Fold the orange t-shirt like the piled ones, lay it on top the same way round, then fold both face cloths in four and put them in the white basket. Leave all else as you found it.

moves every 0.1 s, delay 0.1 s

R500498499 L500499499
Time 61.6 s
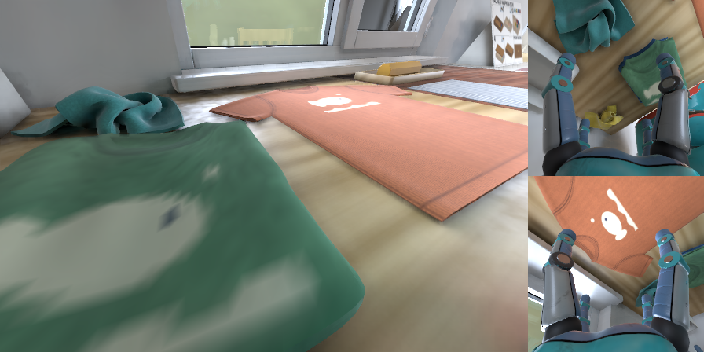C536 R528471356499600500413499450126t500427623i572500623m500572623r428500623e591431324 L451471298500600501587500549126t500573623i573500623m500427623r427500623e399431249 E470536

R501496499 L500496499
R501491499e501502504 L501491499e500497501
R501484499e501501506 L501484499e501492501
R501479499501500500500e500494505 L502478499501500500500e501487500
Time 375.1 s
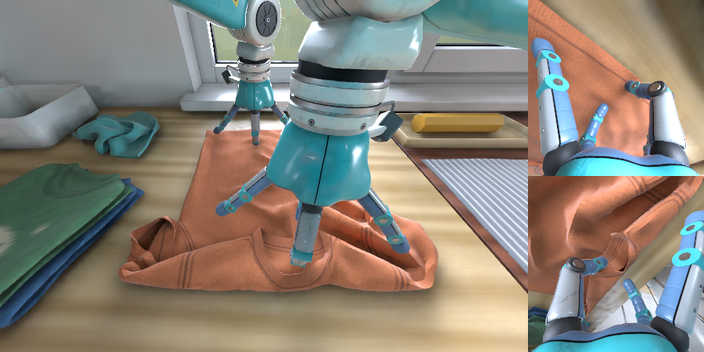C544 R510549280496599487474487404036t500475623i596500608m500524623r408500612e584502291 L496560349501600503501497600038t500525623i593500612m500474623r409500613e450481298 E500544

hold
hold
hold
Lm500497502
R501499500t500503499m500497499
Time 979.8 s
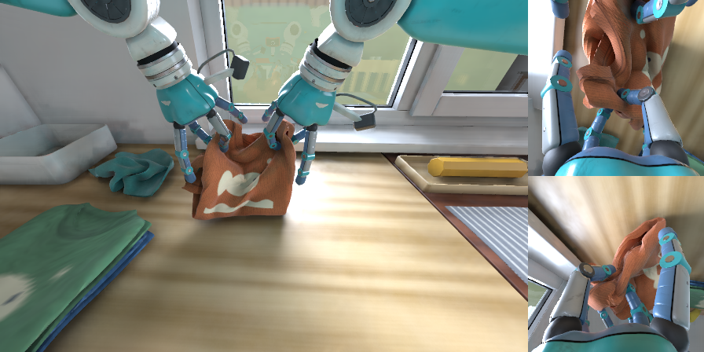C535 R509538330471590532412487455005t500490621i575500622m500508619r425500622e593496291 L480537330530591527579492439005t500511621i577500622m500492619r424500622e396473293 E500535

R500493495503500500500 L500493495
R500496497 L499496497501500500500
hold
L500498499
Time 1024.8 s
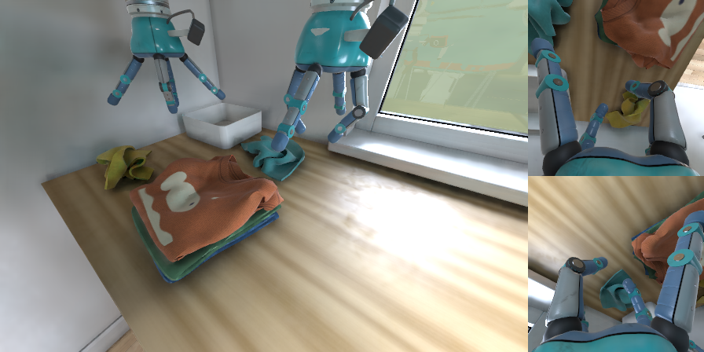C535 R519525317498600500424498565035t500476623i596500609m500524623r408500612e590468296 L457523346501600497530497405039t500526623i593500612m500474623r404500609e406462297 E500535

R498502519500516499500t500501500i500500499m500499500r495500496 L500499499
R498503519500516499500i501500499r497500497
R497503518500517499500m500501500r498500498
R496503517500517499500m500501500r498500498
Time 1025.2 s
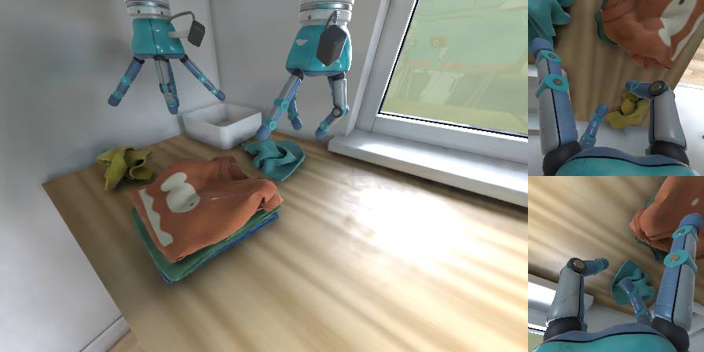C535 R518527326499600499443500582031t500477623i594500611m500522623r406500610e585469297 L457524346501600497530497405039t500526623i593500612m500474623r404500609e406462297 E500535

R496503517500516500500m500499500r498500498
R496504518500516500500t500501500m500500501r497500497
R495505518501516500500m500500501r498500498
R494506519501517500500t500504499i501500499m500495498r498500498
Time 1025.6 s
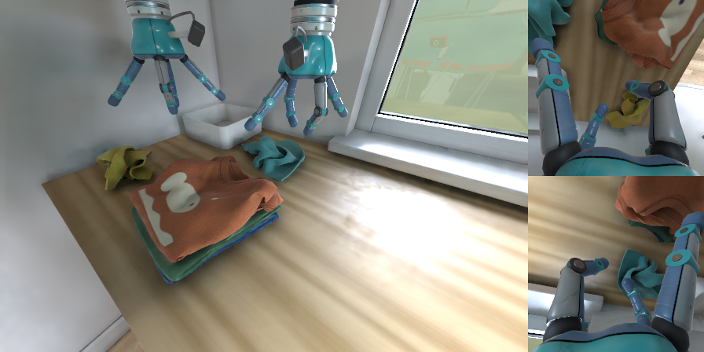C535 R517530334500600499465501594031t500477623i595500610m500522623r406500611e580471298 L457524346501600497530497405039t500526623i593500612m500474623r404500609e406462297 E500535

R494507519500517500500t500501500m500498499
R494509518500516500500i502500498m500501500r497500497
R494510517501516500500i502500498m500501500r497500497
R495511515501516500500m500501501
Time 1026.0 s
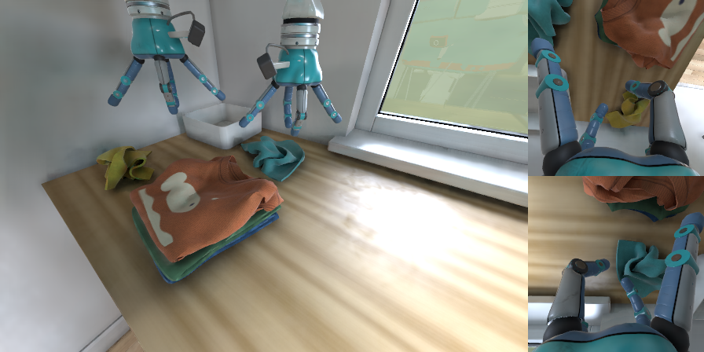C535 R514534342500600499489501599028t500479623i594500610m500521623r407500611e573473299 L457524346501600497530497405039t500526623i593500612m500474623r404500609e406462297 E500535

R495512513500516500500
R496513510500517500500t500504499i501500499m500495499r498500498
R497515507501516500500t500501500i503500497m500499500
R498518503501511500500i503500497m500501500r498500498
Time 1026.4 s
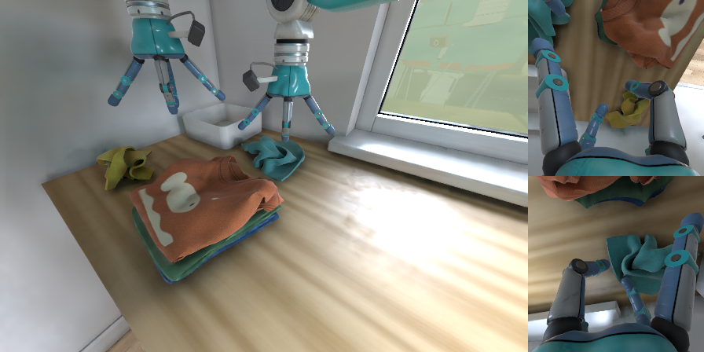C535 R512540348499600499514501599025t500481623i594500611m500519623r408500612e565477299 L457524346501600497530497405039t500526623i593500612m500474623r404500609e406462297 E500535

R499522500500505500500t500498501r498500498
R500524500r498500498e493511498
R499524499501500500500r498500498
R499519499
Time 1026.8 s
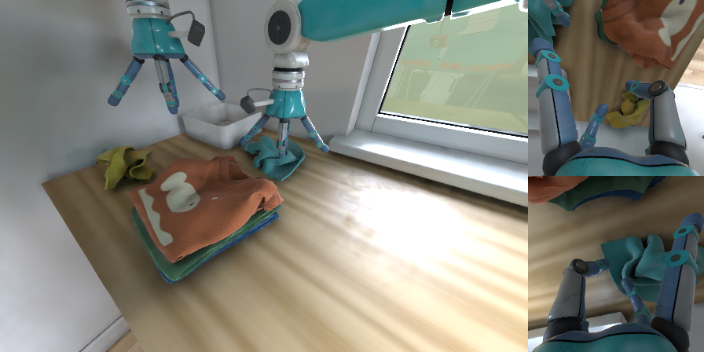C535 R512550349500600499522501598028t500479623i594500610m500521623r409500613e562482298 L457523346501600497530497405039t500526623i593500612m500474623r404500609e406462297 E500535

R500514499
R500507500r496500497
hold
hold
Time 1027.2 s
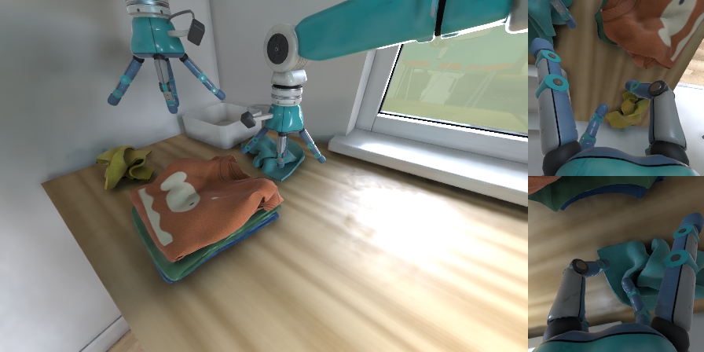C535 R512556349500600500522500598028t500479623i594500610m500521623r409500613e560486297 L457523346501600497530497405039t500526623i593500612m500474623r404500609e406462297 E500535

Rr497500497
R501499499r497500497
R501500499r497500497
R500502498
R500504498
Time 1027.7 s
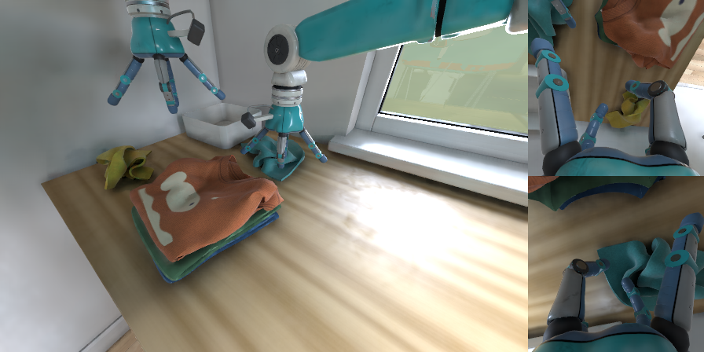C535 R512556349500600500521500598028t500479623i594500610m500521623r407500611e560486297 L457523346501600497530497405039t500526623i593500612m500474623r404500609e406462297 E500535

R500506498
R501507498
R501508498
R500507498
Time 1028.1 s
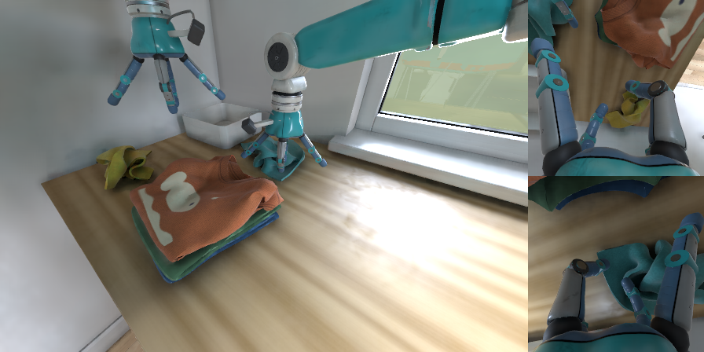C535 R512559348500600500522500598028t500479623i594500610m500521623r407500611e560488297 L457523346501600497530497405039t500526623i593500612m500474623r404500609e406462297 E500535

R500506498
R501505498
R501504499
hold
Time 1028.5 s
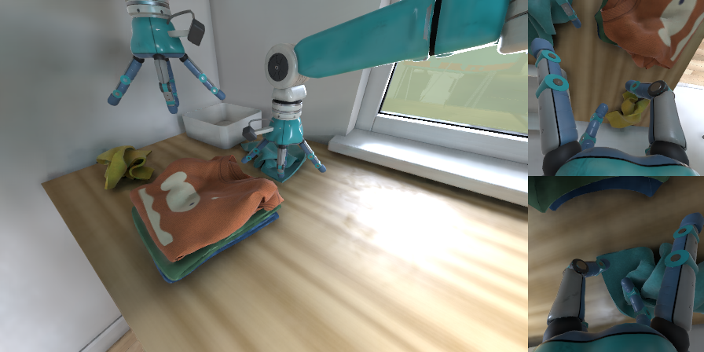C535 R512562348500600500521500598027t500479623i594500610m500520623r407500611e560489296 L457523346501600497530497405039t500526623i593500612m500474623r404500609e406462297 E500535

Rm500501501
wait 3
Rm500502502
hold
Rm500503502
R501500499m500503501
hold
R501501499
Rm500504501
R501501499500500499500
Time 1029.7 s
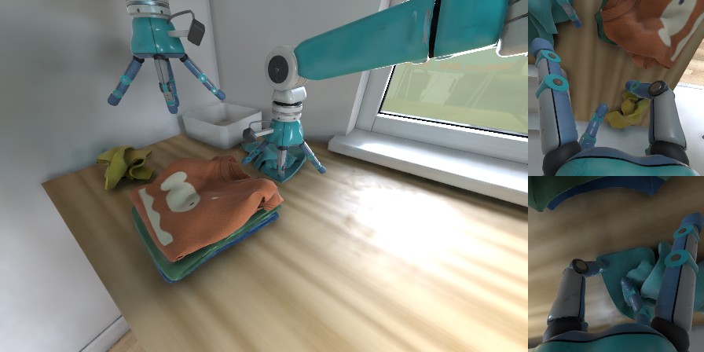C535 R512563348500600500521500598027t500479623i594500610m500520623r407500611e560490296 L457523346501600497530497405039t500526623i593500612m500474623r404500609e406462297 E500535

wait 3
Rm500504502
R501501499t500502500i502500498m500502502
Rt500505498m500495498r498500498
Rt500510496i499500501m500488495r501500500
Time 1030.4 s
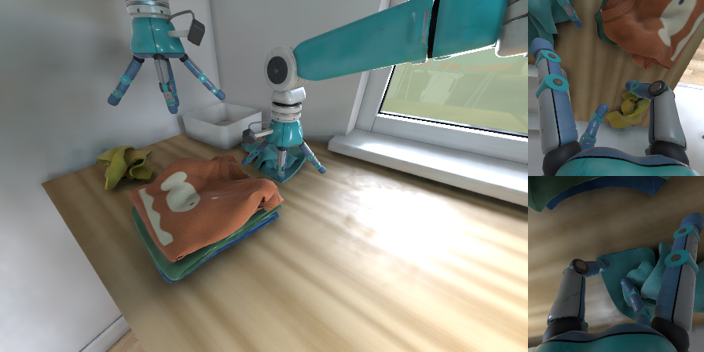C535 R512563348500600500521499598027t500479623i594500610m500520623r407500611e559490296 L457523346501600497530497405039t500526623i593500612m500474623r404500609e406462297 E500535

Rt500510496i496500503m500487494r503500503
Rt500505498i494500504m500493497r504500503
R499499499t500500501i494500504m500500501r504500503
R499500499t500498502i494500504m500504503
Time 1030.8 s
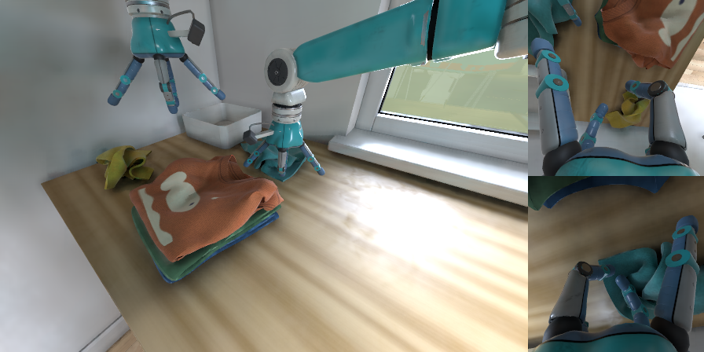C535 R513563348501600500521500598005t500490620i590500614m500508618r410500614e559490296 L457523346501600497530497405039t500526623i593500612m500474623r404500609e406462297 E500535

Rt500497502i495500503m500504503
R500501499i498500501m500503502r498500499
Ri502500499m500503502r496500497
Ri504500497r496500497
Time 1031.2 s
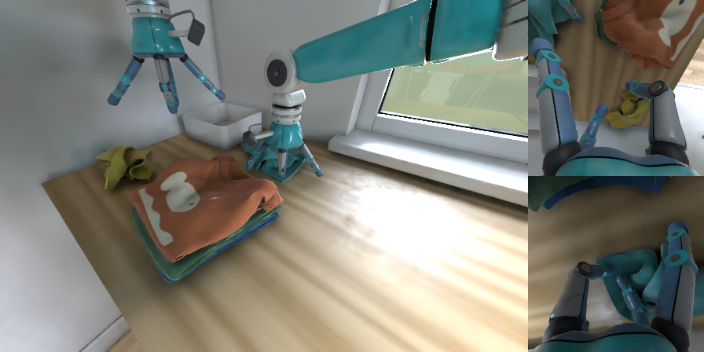C535 R512564348500600500521500598009t500488621i584500618m500511620r412500616e559491296 L457523346501600497530497405039t500526623i593500612m500474623r404500609e406462297 E500535

R500501499t500497502i505500497m500503502r496500497
Ri504500497r497500497
Ri504500497m500504502r497500498
Rt500496502i505500496r497500497
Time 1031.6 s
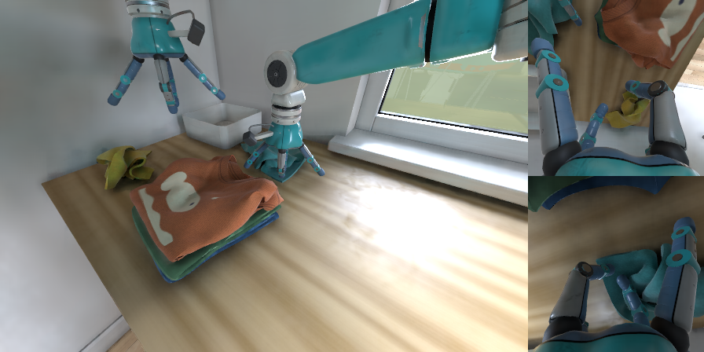C535 R512564348500600500521500598009t500488621i589500614m500511621r409500613e559491296 L457523346501600497530497405039t500526623i593500612m500474623r404500609e406462297 E500535

Ri506500495m500505502r495500495
Rt500497502i505500496m500504502
Rt500500501i502500498m500499500r498500498
Rt500504498i497500503m500494497r502500502
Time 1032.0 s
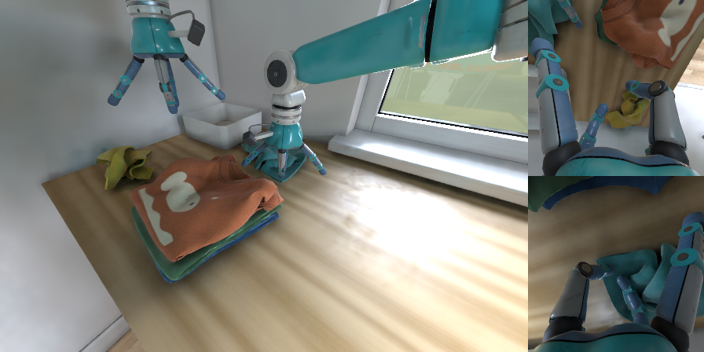C535 R512564348500600500521500598009t500488621i595500609m500511621r405500609e559491296 L457523346501600497530497405039t500526623i593500612m500474623r404500609e406462297 E500535

Rt500507497i495500504m500489495r504500503
Ri495500504m500490495r505500504
Rt500509495i495500504m500486492r505500504
Rt500506497i495500504m500491495r505500504
